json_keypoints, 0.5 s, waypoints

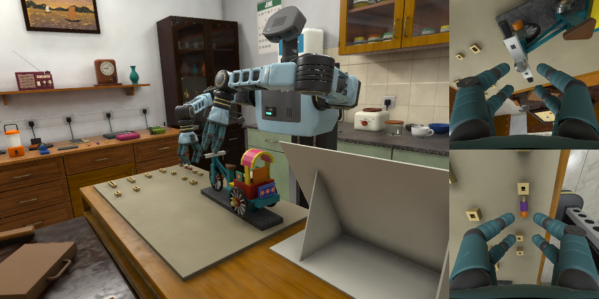R 325 -351 59, 0 9 -100, -100 2 0, 24, tips 19 -21 131, 19 20 131, -19 20 131, -19 -20 131. L 436 -30 192, 31 -13 -94, 44 90 2, 36, tips 19 25 131, 19 -27 131, -19 -24 131, -19 24 131. Base. Camera 976 752 404, -59 -77 -23, -78 62 -6
{"right": {"points": [324.6, -361.3, 178.2, 347.0, -351.4, 58.7, 302.5, -350.5, 58.7], "thumb": [18.6, -20.6, 130.9], "index": [18.6, 20.1, 130.7], "middle": [-18.6, 20.0, 130.7], "ring": [-18.6, -20.5, 130.9]}, "left": {"points": [398.6, -13.8, 305.0, 448.8, -4.8, 192.8, 423.9, -55.1, 191.7], "thumb": [18.7, 24.8, 131.3], "index": [18.6, -27.5, 131.4], "middle": [-18.6, -23.9, 130.8], "ring": [-18.6, 23.8, 130.9]}, "base": [0.0, 0.0, 0.000]}

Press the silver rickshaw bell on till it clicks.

{"right": {"points": [324.6, -361.5, 178.1, 347.1, -351.6, 58.6, 302.5, -350.6, 58.6], "index": [18.6, 20.2, 130.7], "middle": [-18.6, 20.1, 130.6]}, "left": {"points": [398.9, -15.1, 316.8, 446.9, -10.3, 204.5, 426.4, -52.0, 203.6], "thumb": [18.7, 19.8, 131.2], "index": [18.6, -18.9, 131.3], "middle": [-18.6, -20.3, 130.8], "ring": [-18.6, 20.2, 130.9]}, "base": [0.0, -0.1, 0.000]}
